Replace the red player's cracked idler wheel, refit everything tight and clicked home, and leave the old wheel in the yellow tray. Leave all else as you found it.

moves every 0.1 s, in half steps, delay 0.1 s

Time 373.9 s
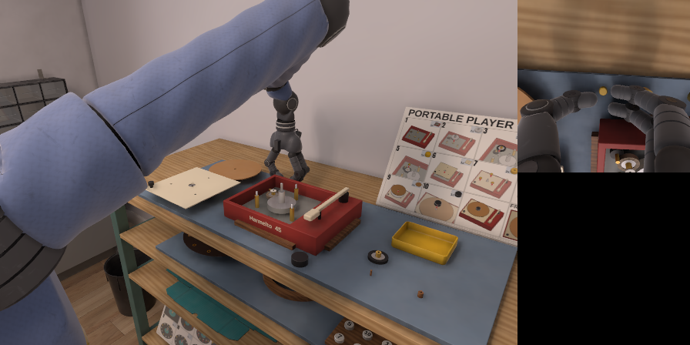C523 R512621522500600500576500435018t500479659i515520660m485518660e516494418

R497476501
R497458498
R494444494500496500500
R492426480500482500500
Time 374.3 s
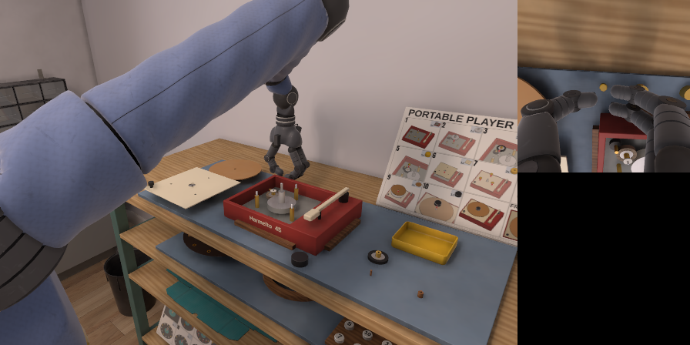C523 R512615522500600500576500435019t500479659i515520660m485520660e516492417

R487416462500466500500
R480424436500444500500
R473450414500426500500e520450434
R471474403500416500500e531468429
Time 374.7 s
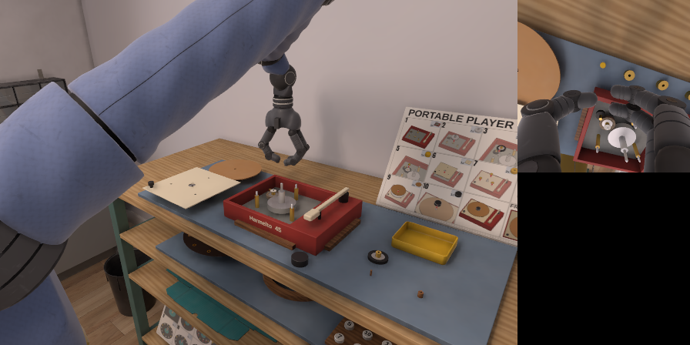C523 R509600512500600501593500462019t500479659i515520660m485520660e515478407

R471494403497414501500
R472512409497416501500
R473526422499426502500
R482538444499450502500
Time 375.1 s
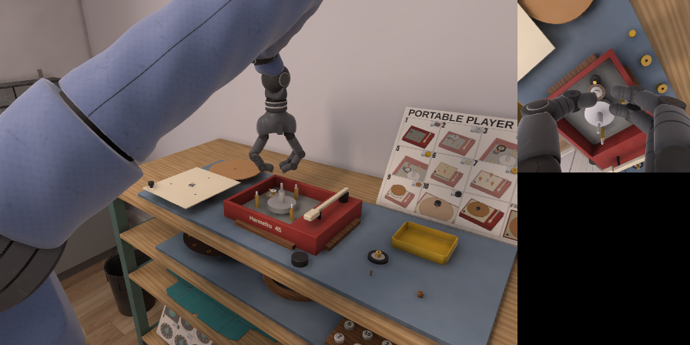C523 R504600492501600500597499524019t500479659i515520660m485520660e520469392

R490540472499476502500
R495528489497492501500
hold
R496498499500500500500
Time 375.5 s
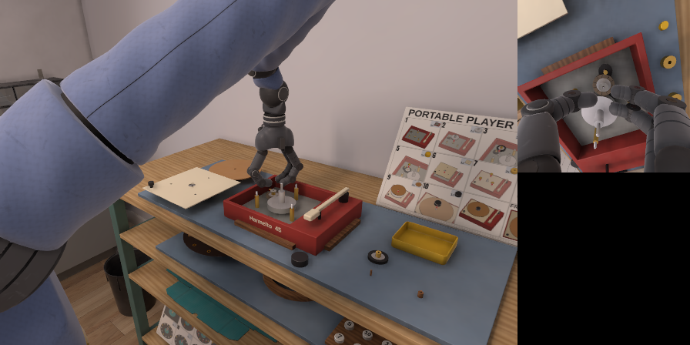C523 R503607486500600500591500541019t500479659i515520660m485520660e523471388

hold
Rt500501500i500499500m500499500
R497506501t500502499i500498499
R496516502t500501500i500499500
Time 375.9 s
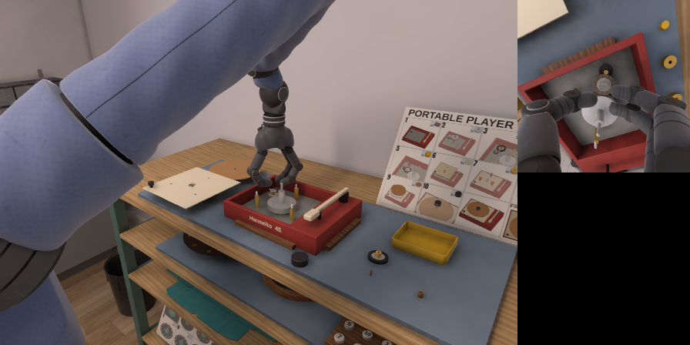C523 R503607486500600500591500540018t500479658i515519660m485519660e523471388

R494520501
R496518499
R498514499
R498510499
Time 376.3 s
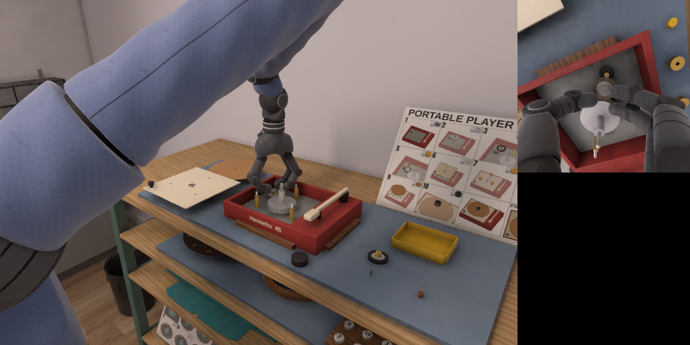C523 R502612486500600500591500540017t500480658i515519660m485519660e524473390

R497504501
hold
R498500499
hold
Rt500502500i500497500m500498501
Rt500504500i500495500m500496501
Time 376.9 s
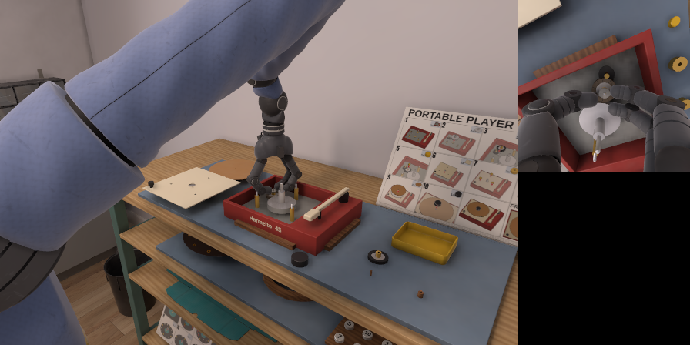C523 R502613486500600500591500541016t500480658i515519660m485518660e524474391

Rt500504500i500495500m500496500
Rt500504500i500495500m500495500
Rt500504500i500499500m500495500
Rm500495500
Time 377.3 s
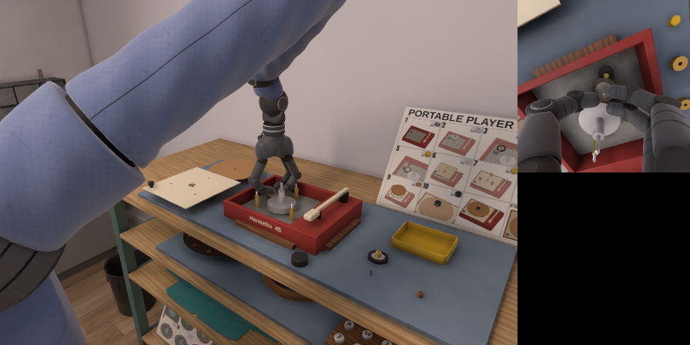C523 R503613486500600500591500540008t500484658i515514660m485514660e525474390

Rt500498500m500495500
Rt500500499i500498499m500500499
Rt500501499i500497499m500500499
Rt500502499
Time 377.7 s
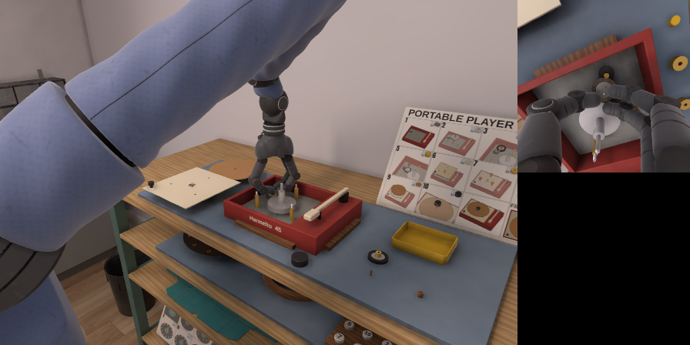C523 R502613486500600500591500540005t500484658i515515660m485509660e525474390

hold
hold
R497496501
R497492501
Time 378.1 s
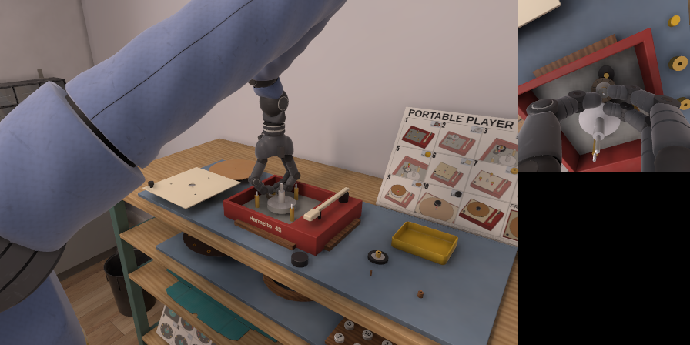C523 R502613486500600500591500540004t500486658i515514660m485510659e525474390

R496488499t500501500i500498499m500499500
R496484499i500498499
R498480499
R498474499t500501500
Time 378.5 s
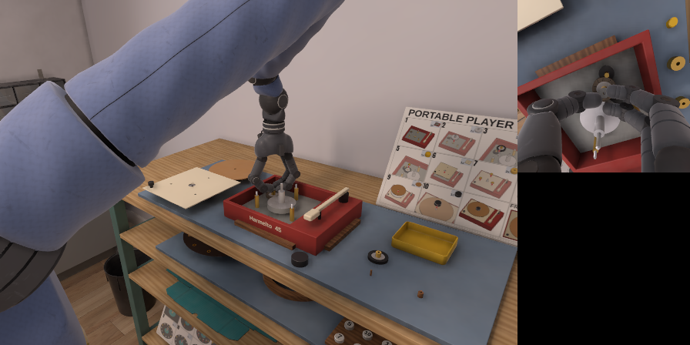C523 R502611486500600500591500540002t500486658i515513660m485509659e524473390

R499460497
R503446492500502500500
R516438470500510500500
R531440444498518499500e511470433
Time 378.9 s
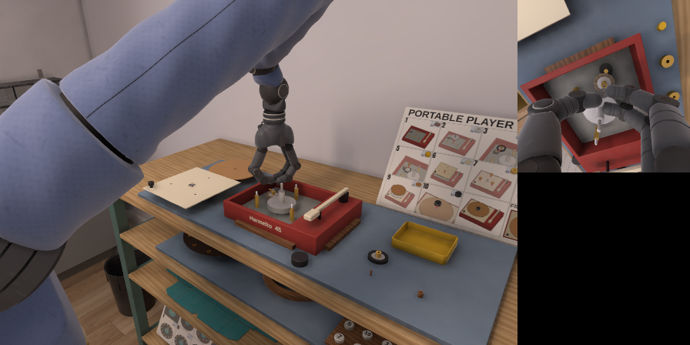C523 R503604485500600500592500540002t500486658i515512660m485509659e523469386

R544458421500524500500e523480419
R550478411500528500500
R555492404498530499500
R555498404497530501500
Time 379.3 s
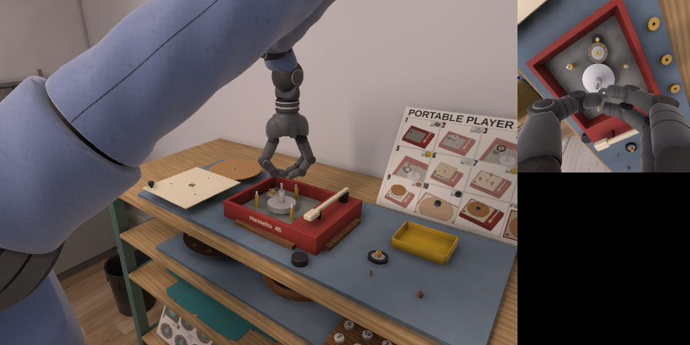C523 R512595470500600501597500524002t500486658i515512660m485509659e528464368

R554498406497530501500
R554496406498530499500t500502499i500498499m500499500e528514405
R552496405498530499500e522514406
R554498406498530499500e520518405
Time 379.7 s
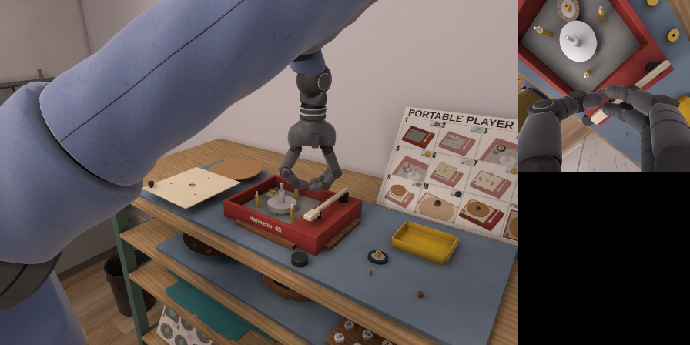C523 R525595450500600500600500501002t500486658i515512660m485509659e536467346

R555498407498530499500e519522404
R554498406498530499500i500497499e516524405
R554498406498530499500e513526405
R554498406498530499500e510530406
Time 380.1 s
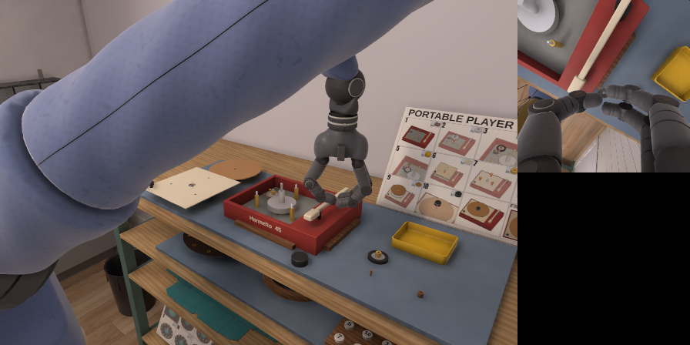C523 R538595429500600501598500479001t500486658i515512660m485508659e540471324

R554498406498530499500e507534408
R554498406498530499500e504536408
R554500406498530499500e500538413
R553506408498530499500
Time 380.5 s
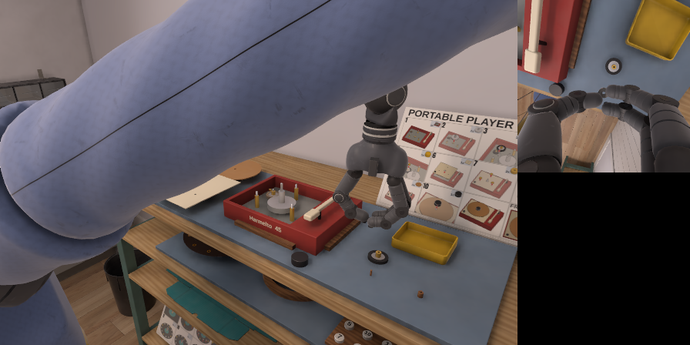C523 R550595408500600501590501457001t500486658i515512660m485508659e541478302

R552522412498528499500
R548540419498526499500e512576429
R536560440497520501500e516578451
R523572462498512499500e517568475
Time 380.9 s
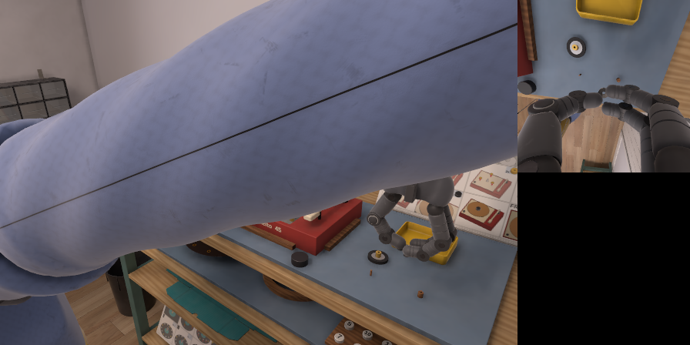C523 R562600389500600501579501439001t500486658i515512660m485508659e542491284

R510564482497506498500e518558491
R500544493e518552495
R497522498e511534495
hold
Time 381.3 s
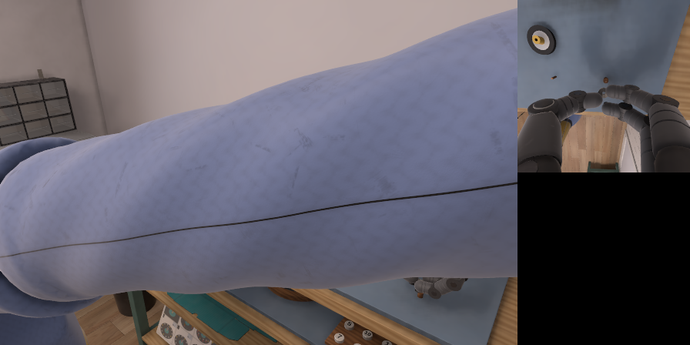C523 R565614384499600500575500434001t500486658i515512660m485508659e546503280

hold
hold
hold
hold
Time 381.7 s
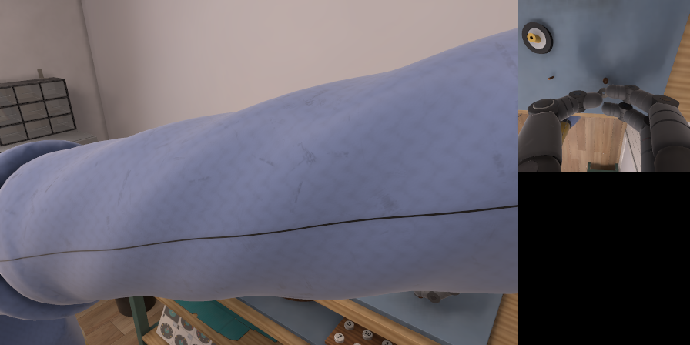C523 R565615384500600500575500434001t500486658i515512660m485508659e546505280

R499498502
R499496502
hold
R497496501
hold
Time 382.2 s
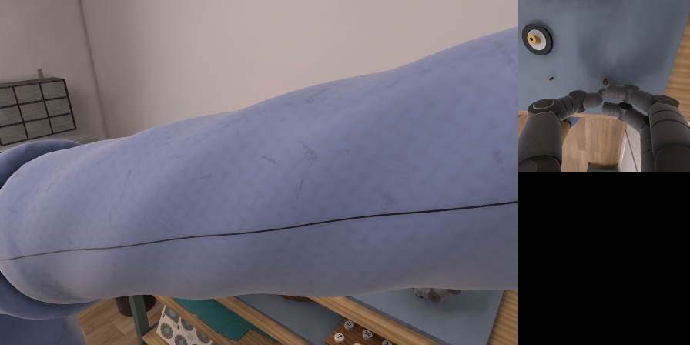C523 R565615384500600500575500434001t500486658i515512660m485508659e546505280

hold
R497498501
R501502503
R502504504
R502504504
R502504504
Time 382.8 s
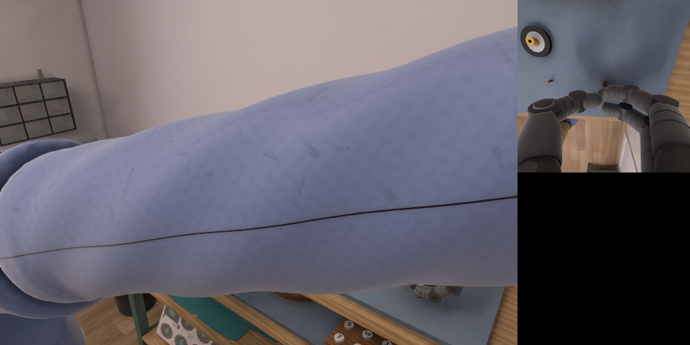C523 R566616385500600500575500434001t500486658i515512660m485508659e547505281

R502504504
R502504504
R502504504
R501504503
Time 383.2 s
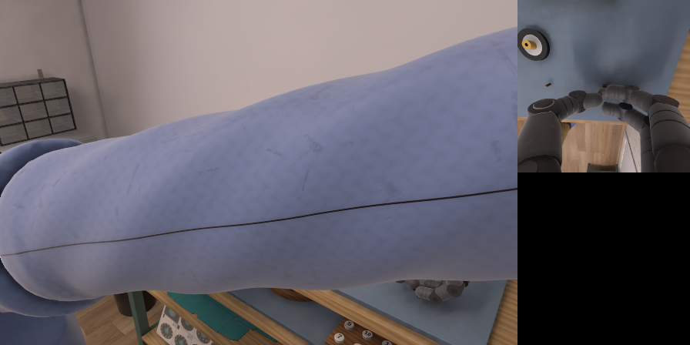C523 R567618386500600500575500434001t500486658i515512660m485508659e547505282

R499504502e504516498
R498504499e504522493
R497502498e504522493
Re504520493
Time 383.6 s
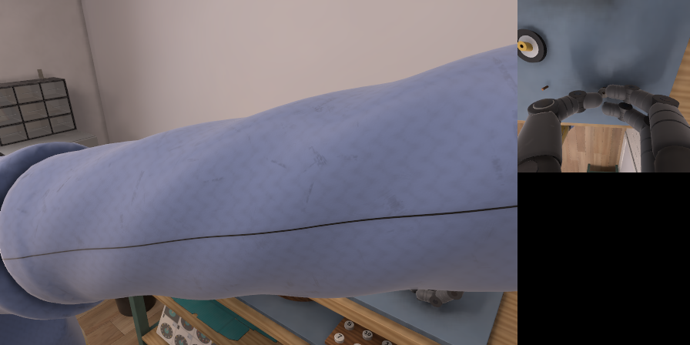C523 R568619386500600500575500434001t500486658i515512660m485508659e548507282

R496498502
R497500501
hold
hold
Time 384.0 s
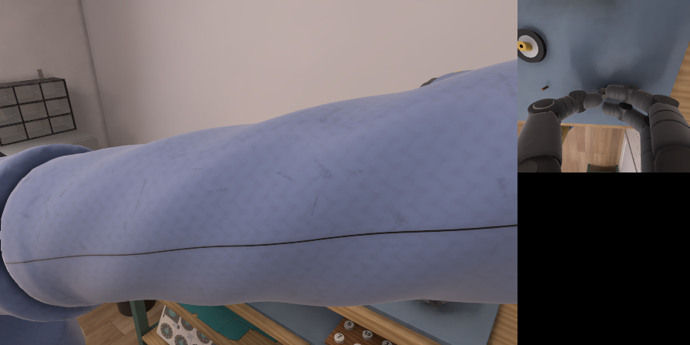C523 R567620386500600500575500434001t500487658i515512660m485508659e548509282

R498498499
hold
R497498501
R497498501
R497500501
R497500501
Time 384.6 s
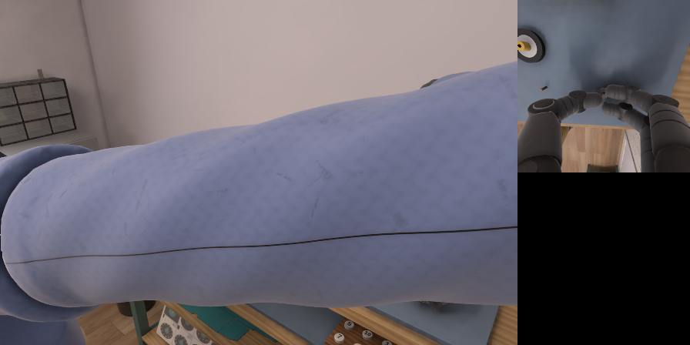C523 R568620386500600500575500434001t500487658i515512660m485508659e548509282

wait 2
Rt500501499i500498499m500501500
Rt500498500i500502500m500505501
Rt500494500i500506500m500510501
R496498499t500493501i500507501m500511501
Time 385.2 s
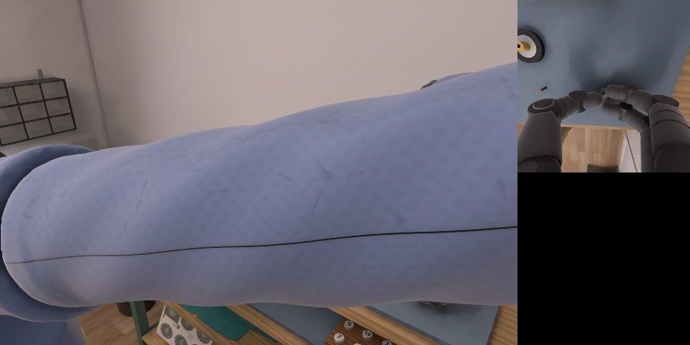C523 R568620386500600500575500434002t500486658i515512660m485509659e548509282

Ri500506500
Ri500503500m500504500
hold
Rt500499500
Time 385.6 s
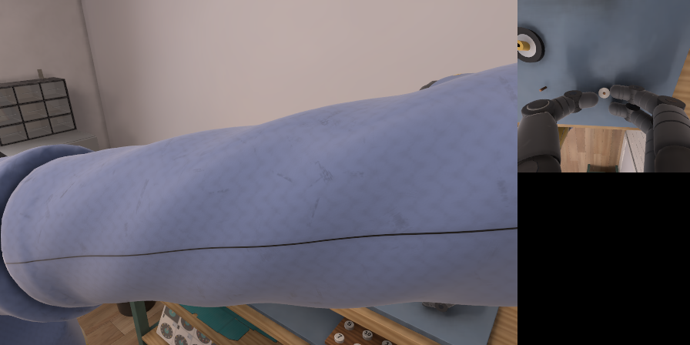C523 R567620386500600500575500434018t500479659i515519660m485519660e548509282

R498494499
R498490499
R497482501
R497476501
R496464502
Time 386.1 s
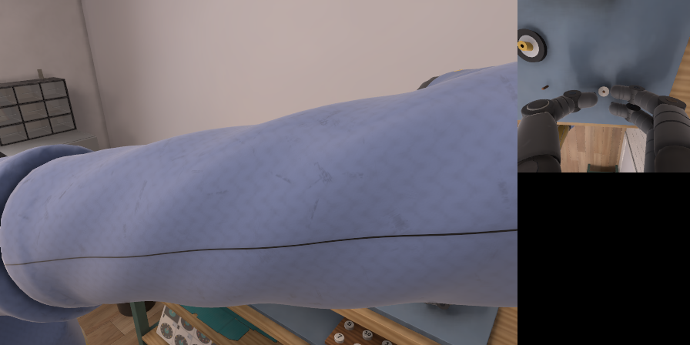C523 R567618386500600500575500434018t500479659i515519660m485520660e548509282

R495448504e494482498
R487430515500494500500e493468507
R475414534500488500500e495456525
R461418558500482500500e498446549
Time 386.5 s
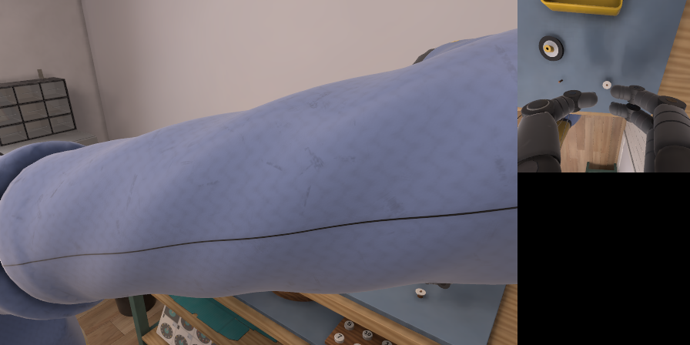C523 R566606388500600500577500437018t500479659i515519660m485520660e547505282

R449438579498476499500e502444572
R439460594500470500500e505448585
R434480598500468500500e505456593
R434490598500468500500e504464594
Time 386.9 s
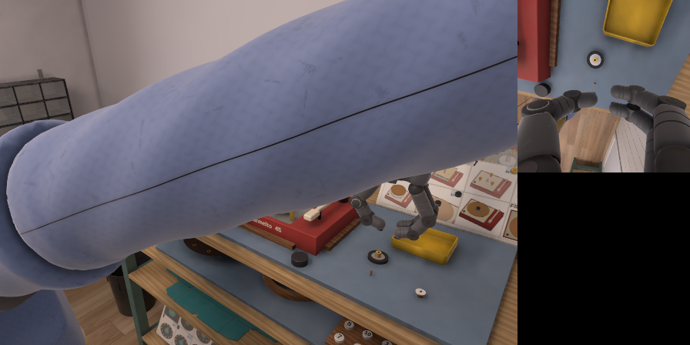C523 R555595406501600500588499452018t500479659i515519660m485520660e547492296

R433496599502466501500e502470598
R433496600502466501500e499472598
R433496600502468501500e496476599
R435496601502468501500e493480599
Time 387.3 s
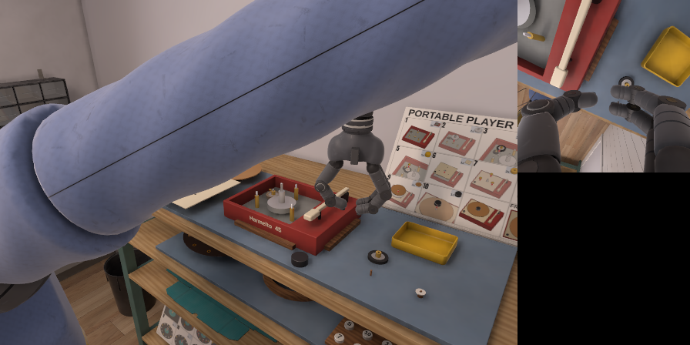C523 R541594427501600499597499476018t500479659i515519660m485520660e546483319

R435498601502468501500e491484600
R434498598502468501500e486486604
R433498599502466501500e482488601
R436496599502468501500e478490601
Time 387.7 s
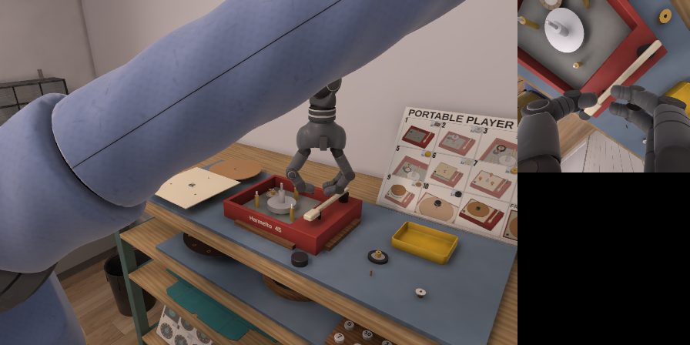C523 R526595449500600499600500500018t500479659i515519660m485520660e543477343

R435496601502468501500e473492600
R435498601503468499500e469494600
R433504599503468499500e466498600
R437516593503470499500e470508595
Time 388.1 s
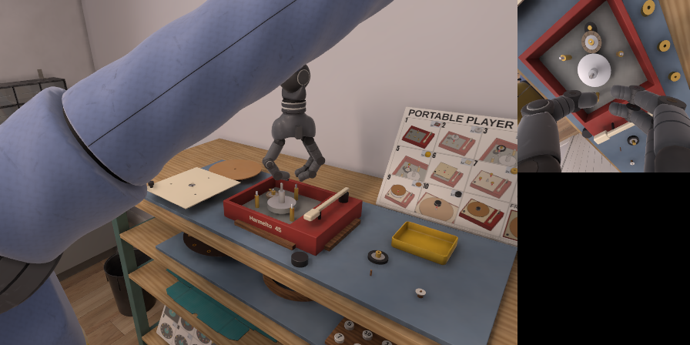C523 R512595471500600499597500524018t500479659i515519660m485520660e536474366

R447538578502474501500e478522586
R463552555502482501500
R482552527503492499500
R494536508503498499500
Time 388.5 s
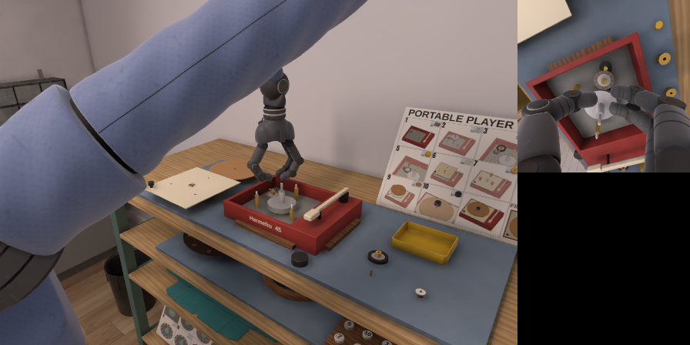C523 R503604486500600499592500540018t500479659i515519660m485520660e529477385

R497516498
hold
hold
hold
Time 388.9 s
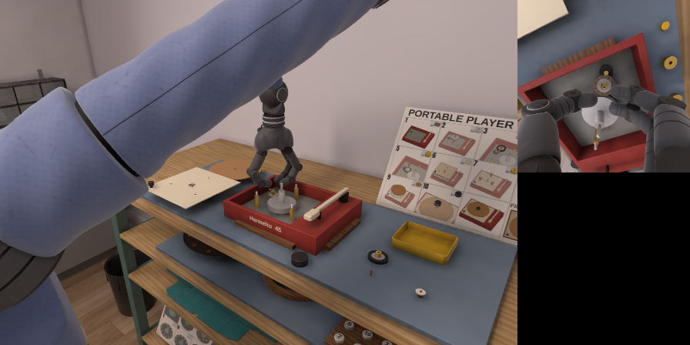C523 R502607486500600500591500541018t500479659i515519660m485520660e530480387

R498508499
R498518499
R498522499
R498518499
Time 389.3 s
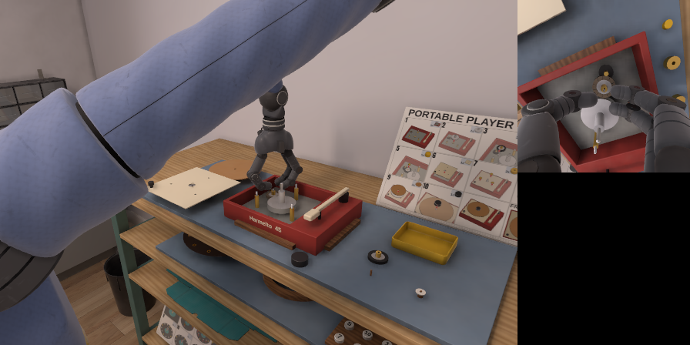C523 R502610486500600500591500540018t500479659i515519660m485520660e531481388

R496516499
R497512501
R498508499
hold
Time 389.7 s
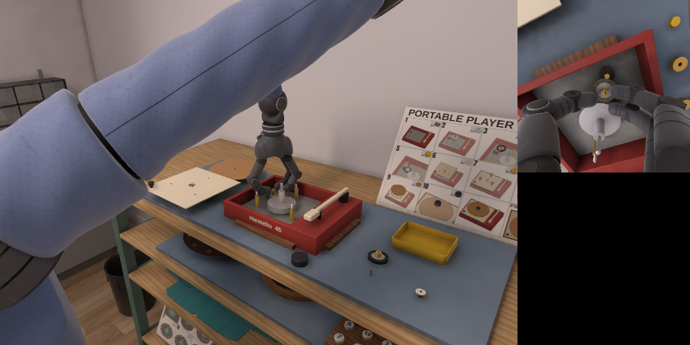C523 R502613486501600500591499541017t500479659i515519660m485518659e531483389

Rm500502501
hold
Rt500505500i500496500m500497501
R500500500501500503500i500495500m500496501
Rt500505500
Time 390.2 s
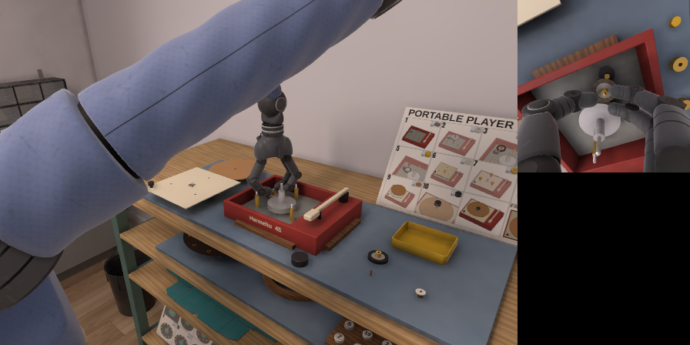C523 R502614486501600500591499541014t500481659i515518660m485517660e531483389

R498498499t500504500i500495500m500495500
Rt500503500i500495500m500495500
Rt500503500i500495500m500495500
Rt500504500i500495500m500495500
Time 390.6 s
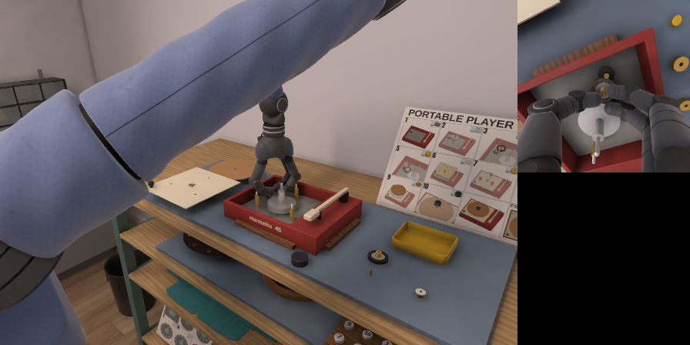C523 R502614486500600500591500541004t500486659i515512660m485511660e531484389

Rt500500499i500499499m500500499
Rt500502498i500498498m500500499
Rt500503497i500496497m500499499
Rm500499499
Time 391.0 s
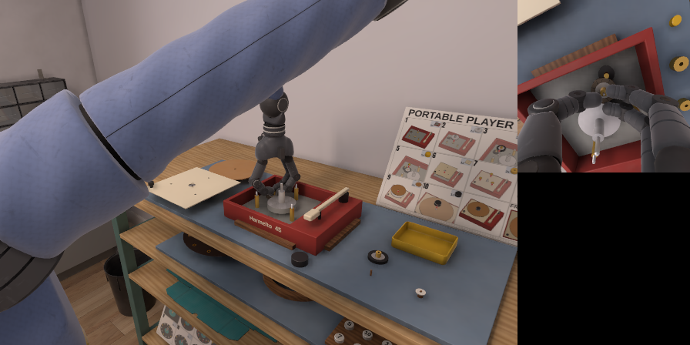C523 R502614486500600500591500541002t500486659i515512660m485509659e532484388

Rt500504498i500495498m500498499
hold
hold
R498494499m500499500
R498490499
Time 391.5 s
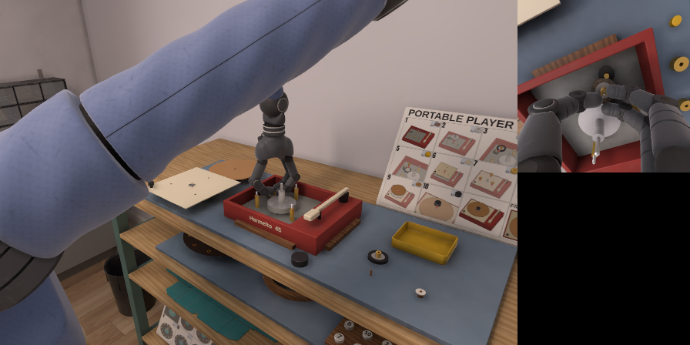C523 R502614486500600500591500541001t500486659i515513661m485507658e532484388

R497484501
R497478501
R497472501
R498466499
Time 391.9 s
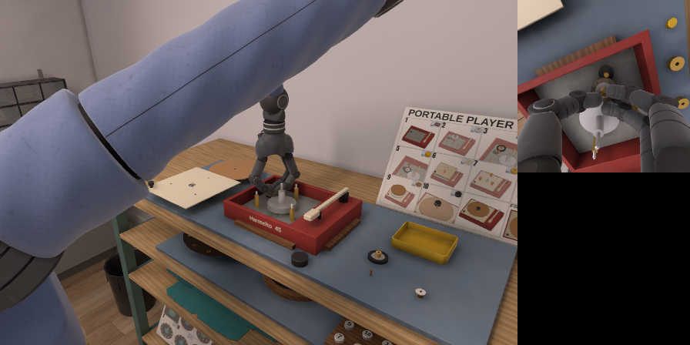C523 R502611486500600501591500541001t500487659i515513661m485507658e531482388

R499454497
R506444492498504499500
R527436477500512500500e500470464
R551438460500522500500
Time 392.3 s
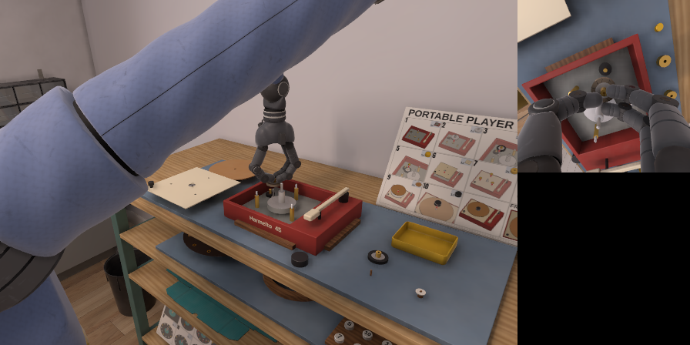C523 R503602485500600500592500540001t500487659i515513661m485507658e530478384

R574454444500530500500t500504498i500494497m500499500
R584478436497534501500
R590492435498536499500
R590498435498536499500
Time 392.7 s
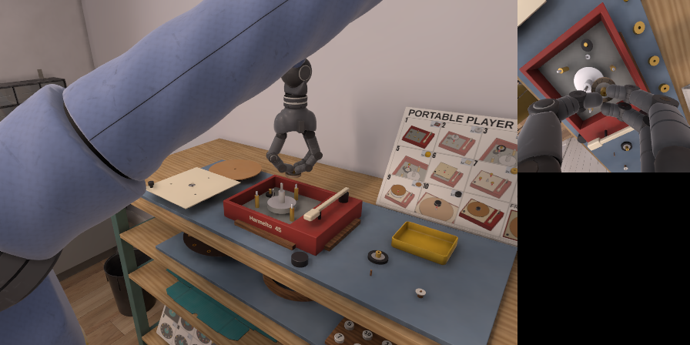C523 R518593475500600500598500520000t500487659i515513661m485506658e535475369

R588498434498536499500e528516430
R589498432498536499500e524516432
R588496434500536500500e521518432
R589496432498536499500
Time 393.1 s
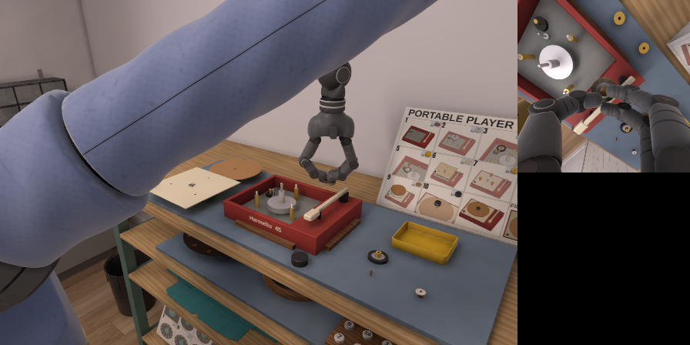C523 R539593460500600500600500493000t500487659i515513661m485506658e541478353

R589496432499536497500
R590498435499536497500
R590498435498536499500
R590500435498536499500e512518453
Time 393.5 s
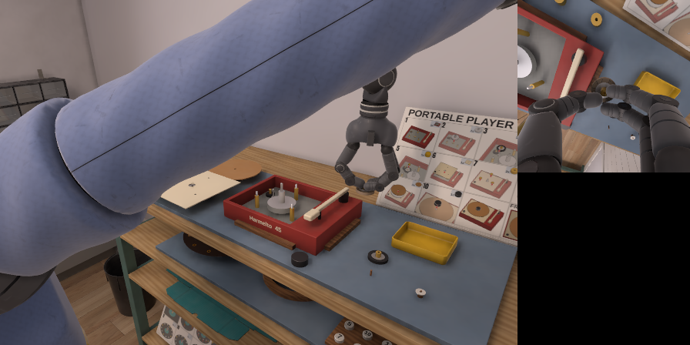C523 R559593446500600501594501466000t500487659i515513661m485506658e546482338

R588508434498536499500e512520457
R583520438498534499500e514530461
R568544449499528497500e518540473
R549560463499520497500e518542483
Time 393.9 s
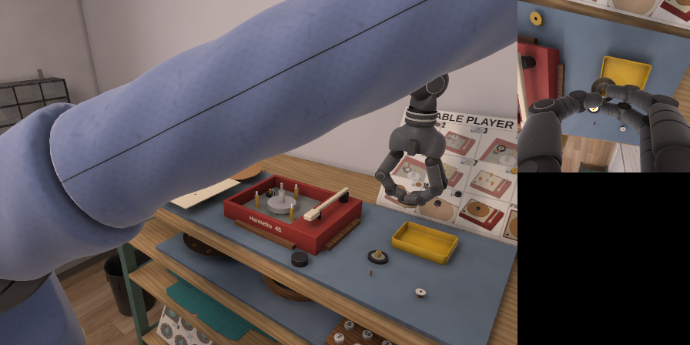C523 R579596432499600500582501443000t500487659i515513661m485506658e548487328

R526558479499512497500
R508546491
R498522499
Rt500503498m500501500
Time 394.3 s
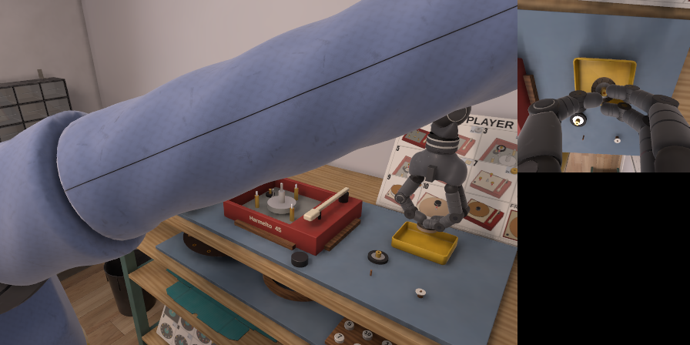C523 R586608427500600500576500434000t500487659i515513661m485506658e551494325

R496496499500500500500t500501500i500495498m500502501
hold
Rt500502499
R497508501
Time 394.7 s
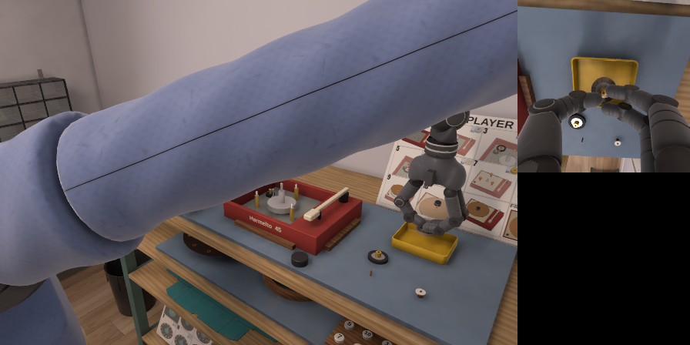C523 R586609426500600500576500435001t500486660i515512661m485507659e552495325

R494520501
R494526501
R497526501
R498520499
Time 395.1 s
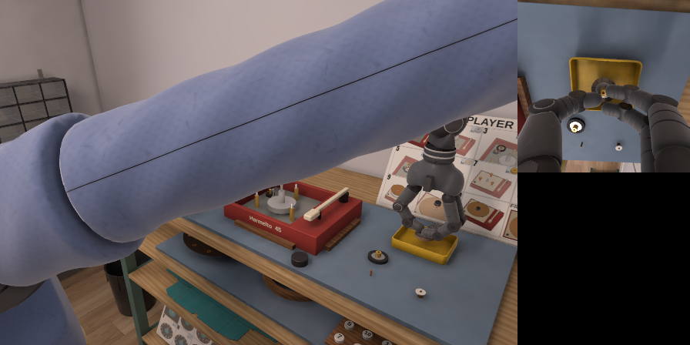C523 R586613427500600500576500435001t500486660i515512661m485507659e552497326

R498514499
R497510501
R496508499
hold
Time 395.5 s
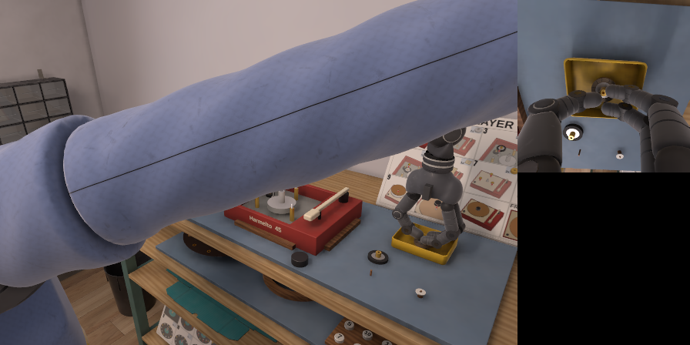C523 R586618427500600500576500435001t500486660i515512661m485507659e553499326

hold
R497498501
hold
Rt500502499i500497499
